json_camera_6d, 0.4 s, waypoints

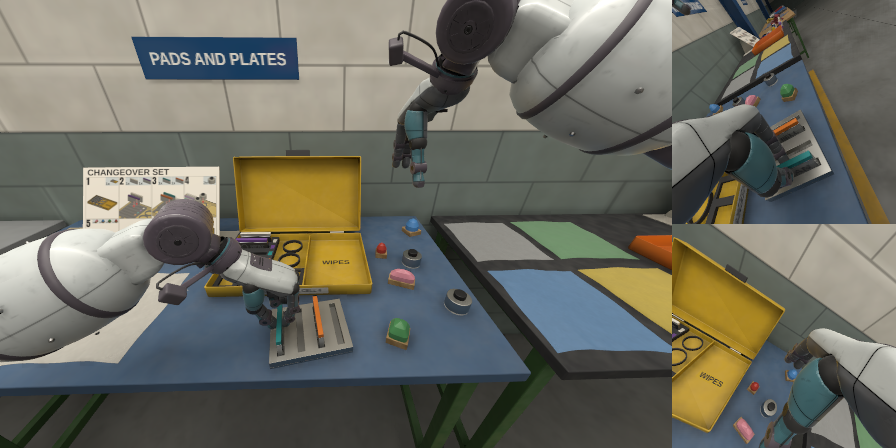R 154 -119 483, 0 88 48, 0 -48 88, 119, tips 21 -14 152, 30 130 154, 6 130 155. L -117 197 465, 0 87 49, -96 14 -25, 0, tips 21 -45 152, 24 -70 155, 9 -54 82. Base. Camera 1302, 0 -88 -48
{"right": {"position": [0.154, -0.119, 0.483], "rotation": [-1.000, -0.001, 0.001, 0.001, -0.481, 0.877], "gripper": 0.119, "thumb": [0.021, -0.014, 0.152], "index": [0.030, 0.130, 0.154], "middle": [0.006, 0.130, 0.155]}, "left": {"position": [-0.117, 0.197, 0.465], "rotation": [0.288, 0.468, -0.836, -0.958, 0.139, -0.252], "gripper": 0.000, "thumb": [0.021, -0.045, 0.152], "index": [0.024, -0.070, 0.155], "middle": [0.009, -0.054, 0.082]}, "base": [0.000, 0.000, 0.000]}

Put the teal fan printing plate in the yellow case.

{"right": {"position": [0.154, -0.119, 0.483], "rotation": [-1.000, -0.001, 0.001, 0.001, -0.481, 0.877], "gripper": 0.119, "thumb": [0.021, -0.014, 0.152], "index": [0.030, 0.130, 0.154], "middle": [0.006, 0.130, 0.155]}, "left": {"position": [-0.120, 0.140, 0.439], "rotation": [0.313, 0.466, -0.827, -0.950, 0.153, -0.273], "gripper": 0.000, "thumb": [0.023, -0.059, 0.148], "index": [0.026, -0.056, 0.150], "middle": [0.009, -0.055, 0.079]}, "base": [0.000, 0.000, 0.000]}
